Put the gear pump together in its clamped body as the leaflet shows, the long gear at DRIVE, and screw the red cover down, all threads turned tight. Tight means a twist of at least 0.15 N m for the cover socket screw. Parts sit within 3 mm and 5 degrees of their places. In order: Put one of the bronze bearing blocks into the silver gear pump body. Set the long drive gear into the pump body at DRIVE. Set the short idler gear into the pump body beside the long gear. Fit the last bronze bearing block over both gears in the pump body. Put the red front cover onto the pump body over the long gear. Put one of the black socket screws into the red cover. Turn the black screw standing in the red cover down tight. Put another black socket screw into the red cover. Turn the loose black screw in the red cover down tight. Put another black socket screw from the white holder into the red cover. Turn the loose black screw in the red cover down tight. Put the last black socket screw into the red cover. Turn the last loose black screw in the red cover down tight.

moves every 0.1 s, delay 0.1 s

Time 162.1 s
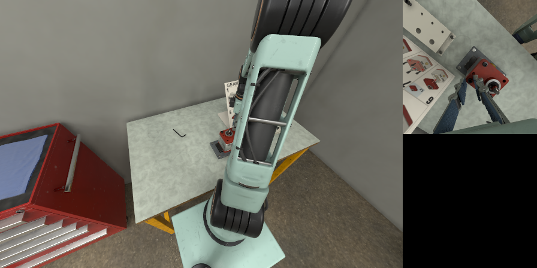C550 R545633375500600499492499400022e530509307

R500500500499441500500e513501497
R500500500499441500500
R501500500500442500500
R500500500500440500500
R500500500499441500500
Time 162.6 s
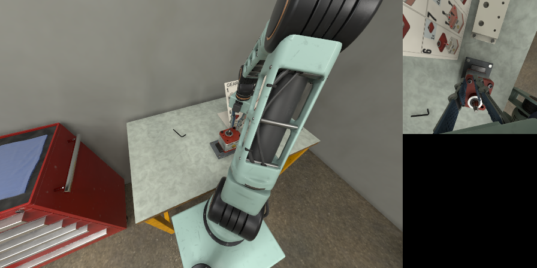C550 R545632375500600500586500449022e536509306

R499500500499440500500
R499500500500441500500e515503497
R500501499500440500500
R501500499499442500500
R500500500499442500500
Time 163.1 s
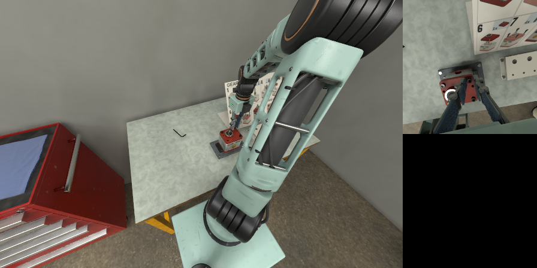C550 R545632375500600500583500556022e543510304

R500500501500441500500
R500500500500441500500
R500500500500441500500e520506497
R500501500499442500500
R501501500499445500500
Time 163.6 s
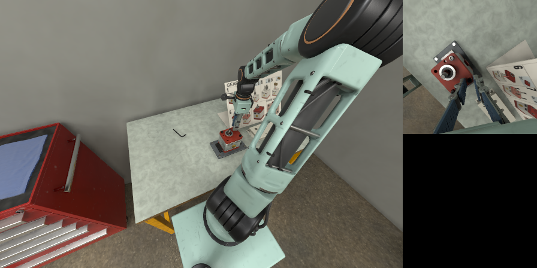C550 R545632375500600500487500599022e551512303

R499500500500456500500
R500499500500471500478
R500500500500485500500
hold
hold
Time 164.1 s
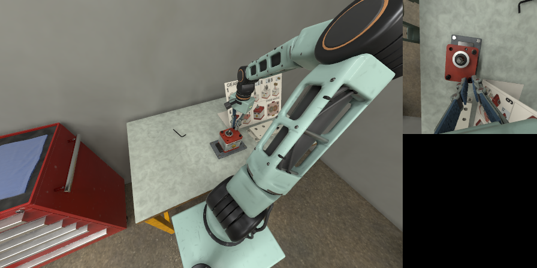C550 R545632375500600500427500568011e557515302

hold
hold
hold
hold
R500500499500507501500
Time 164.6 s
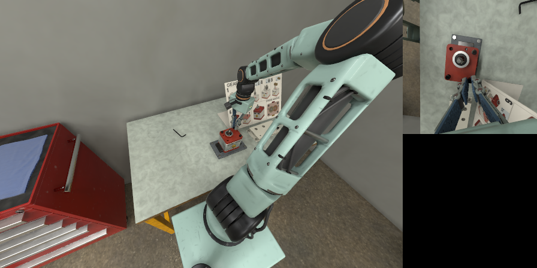C550 R545632375500600500427500568010e557515302

R500501499500518501500
R500501499500535500500
R500501499500550500500
R500501500500558500500
R500500500500558500500
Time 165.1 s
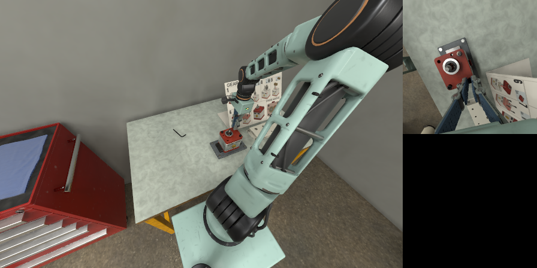C550 R545632375499600500478500597010e553513303

R500500500500560500500e486496503
R500500500500559500500
R500500501500558500500
R500500501500559500500
R500500501500560500500
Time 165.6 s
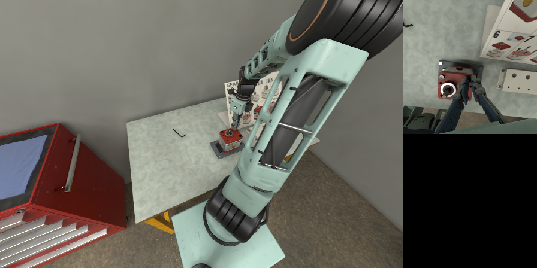C550 R545632375500600500578500563010e544510304

R501500501500559500500
R501500501500559500500
R501500501500559500500
R501500501500559500500e492500502
R501500501500558500500
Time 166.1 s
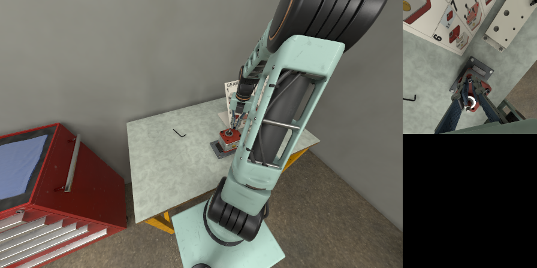C550 R545632375500600500591500458010e537509306

R502500501500559500500
R502500501500559499500
R502500501500559499500
R502500500501560499500
R502500500501560499500
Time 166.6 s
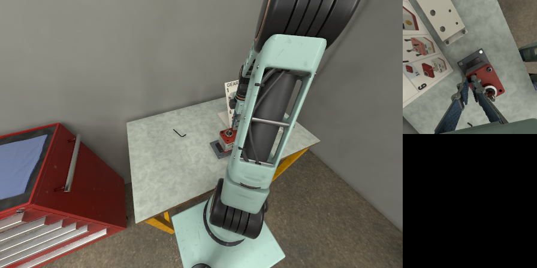C550 R544632375499600499503499400010e531509307

R502500500500556499500
R502500500500543500500
R502500500500526500500e499500500
R501500500500512499500
hold
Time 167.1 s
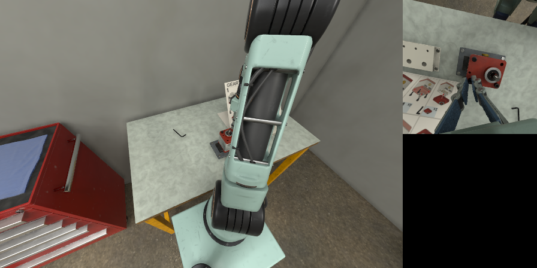C550 R545632375500600500434499425012e527509308

hold
R501500501500501500510
hold
hold
hold
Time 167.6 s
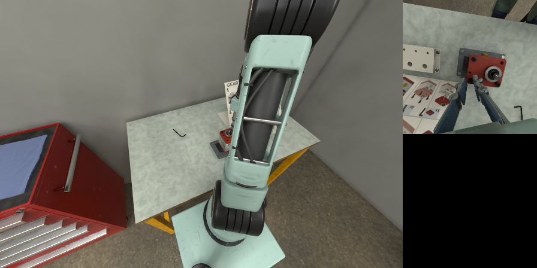C550 R545632375500600499432500427022e527509308

hold
hold
R500494500
R503487501
R514484503500498500500
R528487507500496500500
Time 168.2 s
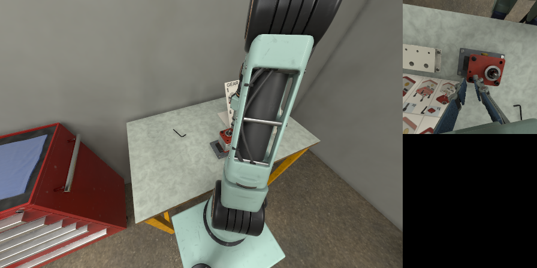C550 R545630375500600499432500427022e527508307

R541491510500493500500
R549497512500490500505
R552501514500487500500
R552504514499485500500
R551506513500485500500
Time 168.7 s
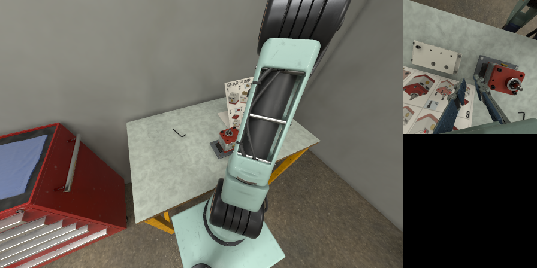C550 R567626381500600499444499417027e535512312

R552508513501484500500e532519515
R551510512501484500500e533521514
R549511512500485499500e531524515
R549515513500485499500
R549518513501486500500
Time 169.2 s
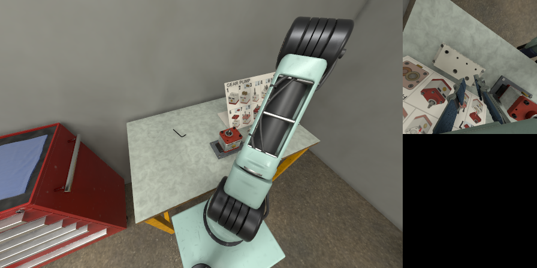C550 R595631388499600499470499404027e552524322

R546521511501489500500
R541524510501492499500
R529527508501495499500
R518526505
R508519502
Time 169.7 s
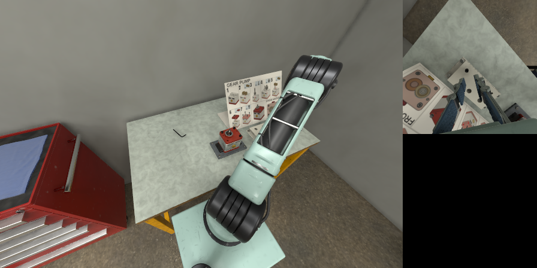C550 R617643394498600499489499401027e567543329

R502512501
R499505501
R499502500
hold
hold
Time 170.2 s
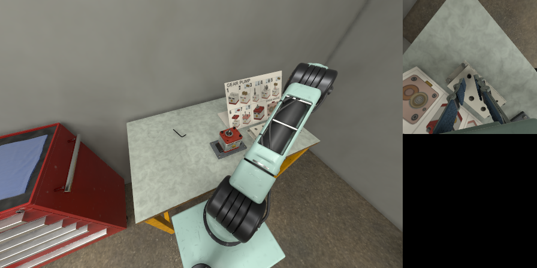C550 R620649395499600500489500401027e569547330

R500505500
R500510501
R500511501
R500508500
hold
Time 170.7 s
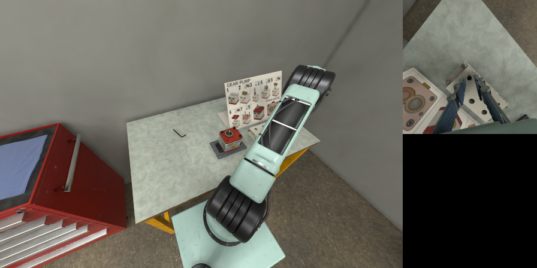C550 R620652395499600500489500401027e569548331

R500501500
hold
R500500500500500500473
hold
hold
hold
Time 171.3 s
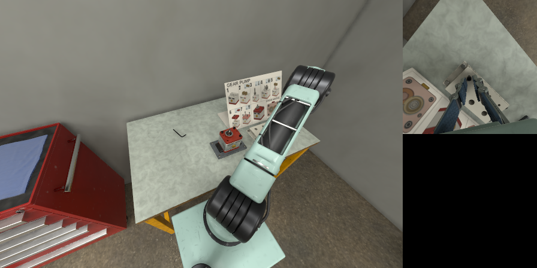C550 R620653395499600500489500401013e570549331

hold
hold
hold
hold
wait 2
R500493500
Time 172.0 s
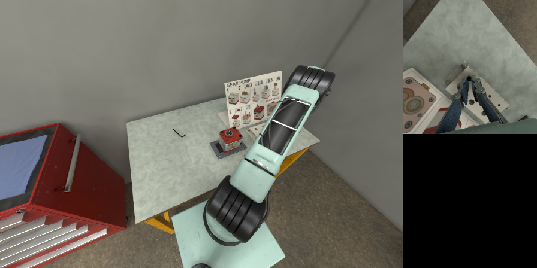C550 R620653395499600500489500401010e570549331

R499485500
R494478497
R488476494500498500500
R477472488500492500500
R466471483499486500500
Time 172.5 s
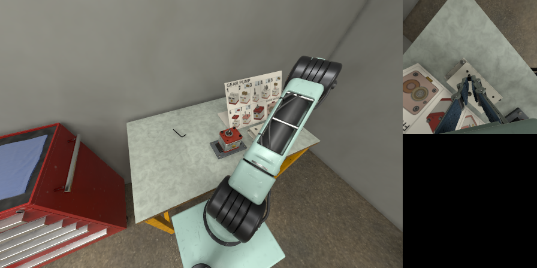C550 R616643393500600501492501400010e567542329

R461473481499483500500
R460476481499481501500e480466475
R459477480499478501500e481469473
R459478480499476500500e480471474
R459480481499476500500
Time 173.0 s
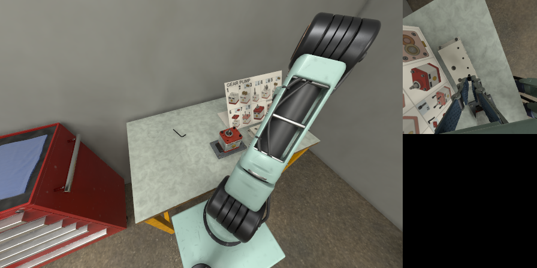C550 R595629382500600501528500404010e555521316

R459482481498476501500
R458483480498475501500
R458484480499475501500
R457485480499475501500
R457486480499475501500
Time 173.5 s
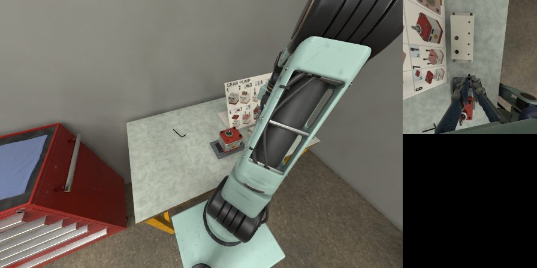C550 R572620371501600500568499427010e543509302

R458488480499477500500
R456489480499478500500
R454491479499479501500
R455495479499482501500
R457503479500486501500
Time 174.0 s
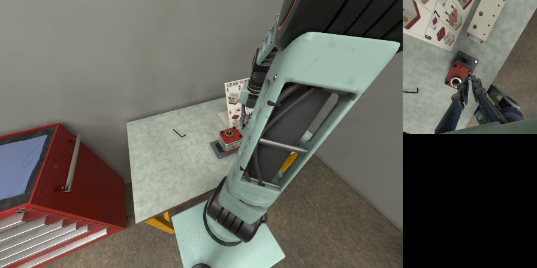C550 R548614360501600500592499461010e530502287

R460510481500490501500
R472518487
R486523494499499501500
R494521498
R498513499500500500500
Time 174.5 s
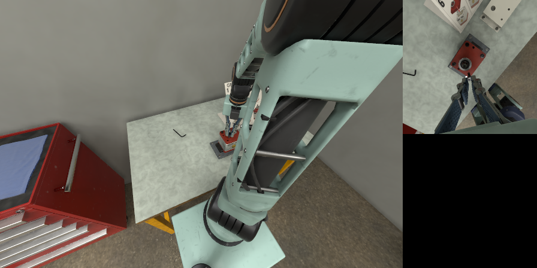C550 R533622352501600499596499473010e524500281

R500506499
hold
hold
hold
R500504500
R499509500
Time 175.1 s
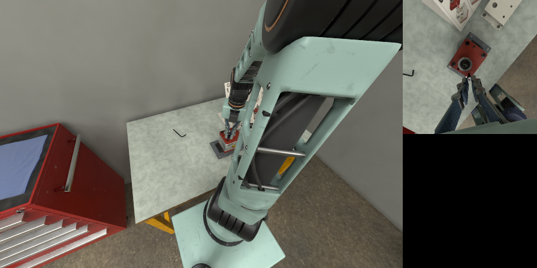C550 R533624352501600499596499473010e525501283

R499512500
R500513500
R500512500
R500509501
R500504500
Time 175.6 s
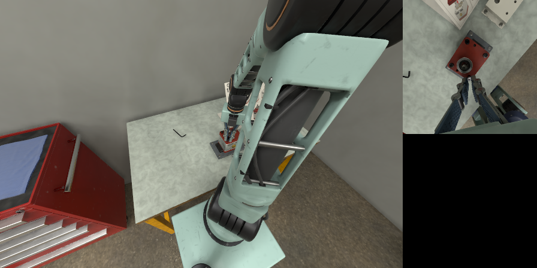C550 R533630352501600499596499473010e527502287

hold
hold
R499501501501516501500
R499502501501533502500
R499502501501540501500
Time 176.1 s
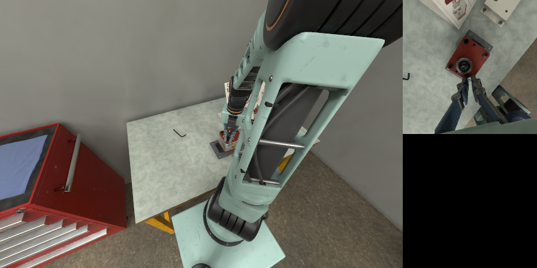C550 R533631352500600499593499464010e527502288

R499501501500535500510
R500501500500500500506
R501500499500463500500e505500498
R503499499500445500500
R504499499500442500500
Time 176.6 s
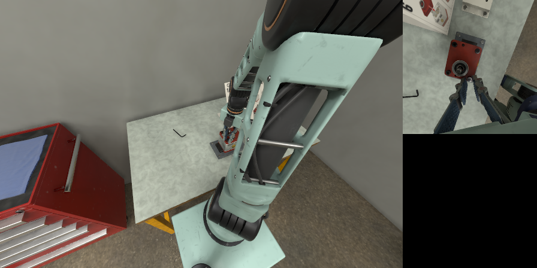C550 R532631352500600500587500450017e527502288

R503500500500441500500
R502500500500449500483
R500500500500491500500
R498500500500534500500
R497500500500555500500
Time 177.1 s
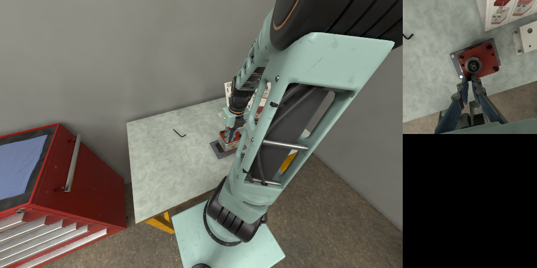C550 R533631352499600500596501527011e529502288

R497500501500558500500
R497500502500559500500
R498500502500551500510
R500500501500511500506
R502500499500466500500
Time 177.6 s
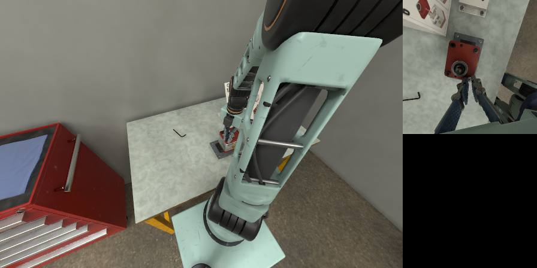C550 R532631353500600500573500432010e527502288

R503500498500445500500
R503500499500442500500e507500498
R503500500500440500500
R503500500500449500483
R500500500500489500500
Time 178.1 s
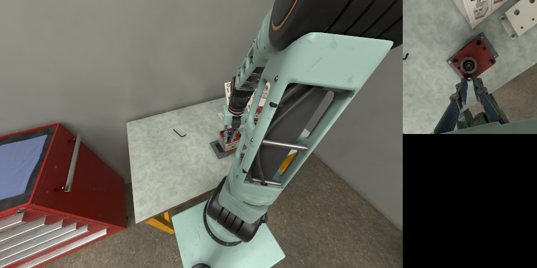C550 R533631352500600500599500513017e529502288

R498500500500534500500
R497500500500555500500
R497500501500559500500
R497500501500559500500
R498500502500550501510
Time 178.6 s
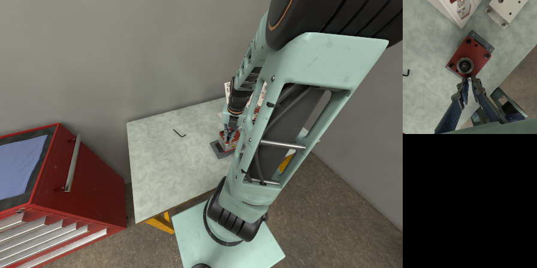C550 R533631352500600500594500465010e527502288

R500500500500511501506
R501500499500466500500
R502500498500446499500
R503500499500441500500
R503500500500441500500
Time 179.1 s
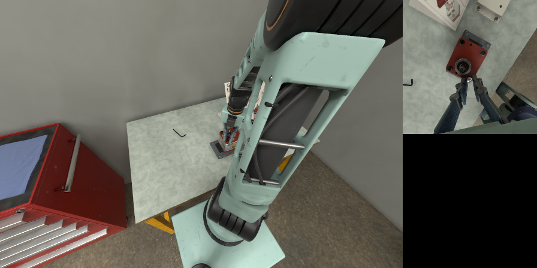C550 R533631352500600500595500470017e527502288

R503500501500449500483e507501499
R501500500500490500500
R498500499500535500500
R497500500500555500500
R497500500500559500500
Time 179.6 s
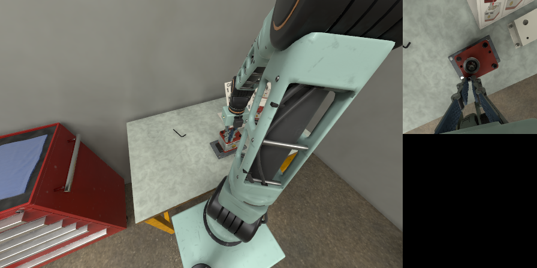C550 R533631352500600500600500509011e529502288

R497500501500559500500
R498500501500551500510
R499500500500510500506
R501499499500466500500
R503499499500446500500
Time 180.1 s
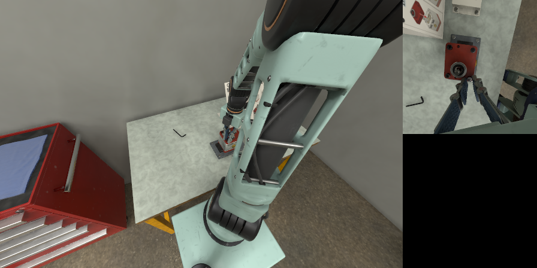C550 R532631353500600500576500435017e527502288

R504500499500441500500
R503501500500440500500
R503500500500448500483e507500500
R500500500500489500500
R498500500500535500500
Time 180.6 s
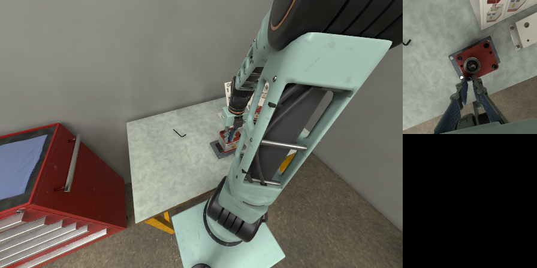C550 R534631352500600500595500531011e529502288

R497500500500555500500
R497500501500558500500
R497500501500560501500
R498500502500552501510
R500500501500510500506
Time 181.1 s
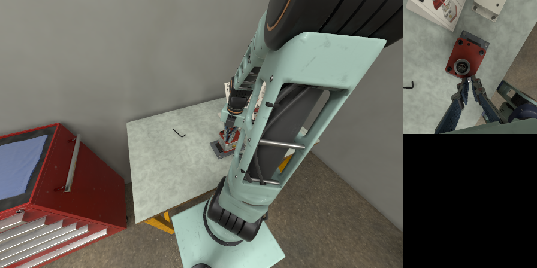C550 R532631352500600500584500446010e527502288

R501500499500465500500
R502500498500445500500
R503500499500442500500
R503500500500440500500
R503500500500449500483
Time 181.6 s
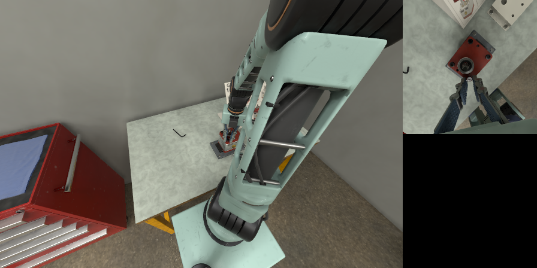C550 R533631352500600500600500491017e528502288

R501500500500489500500
R498500500500534500500
R497500500500556500500e500500499
R497500501500559500500
R497500501500559500500
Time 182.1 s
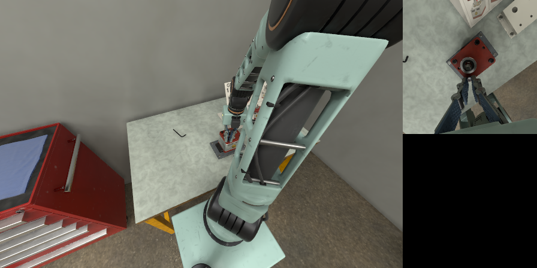C550 R533631352500600500599500486011e528502288

R498500502500551500510
R500500500500510500506
R501500499500466500500
R503500498500445500500
R503500499500442500500
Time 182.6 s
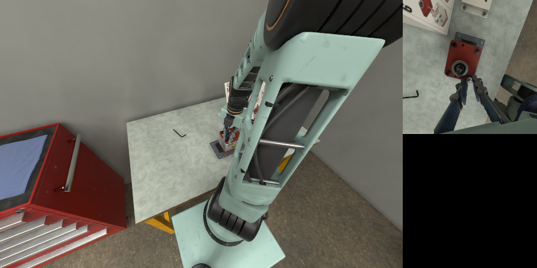C550 R532631353500600500587500450017e527502288

R503500500500441500500
R502500501500449500483
R501500500500490500500
R498500500500535500500
R497500500500554500500
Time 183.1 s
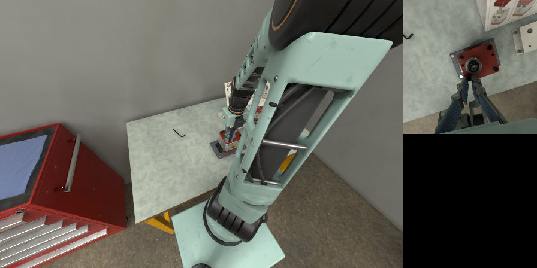C550 R533631352500600500596500527011e528502288

R497500500500558500500
R497500501500560501500
R498500501500555501500
R498500501500534500500
R499500500500512500500
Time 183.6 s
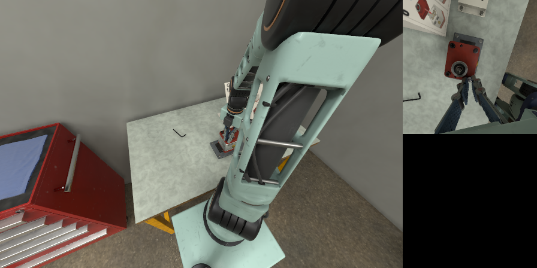C550 R532632353500600500571500430010e526502288

hold
hold
R500500499500476500510
R501500498500451500506e506500498
R503500498500442500500
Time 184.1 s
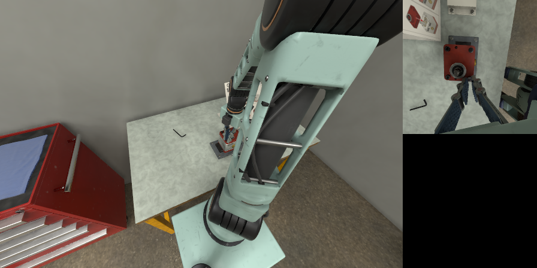C550 R532632353500600500574500432013e526502288

R504500499500441500500
R503500501500440500500
R503500501500449500483
R501500500500491500500
R498500500500534500500
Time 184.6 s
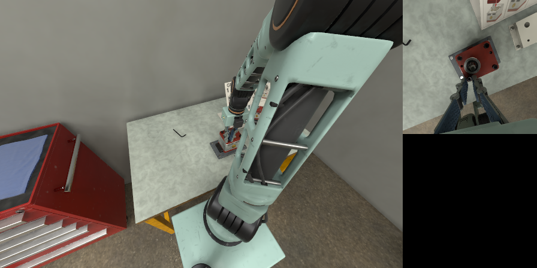C550 R534632352500600500595500531012e529502288

R497500500500554500500
R497500501500559500500
R497500501500559500500
R498500502500551500510
R500500500500510500506
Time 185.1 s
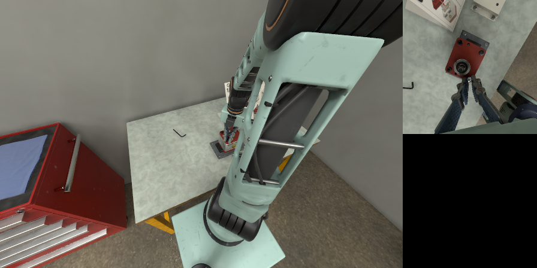C550 R532632353500600500584500445010e527502288

R502500499500466500500
R502500498500445500500
R503500499500440500500e507500498
R503500500500440500500
R503500501500448500483
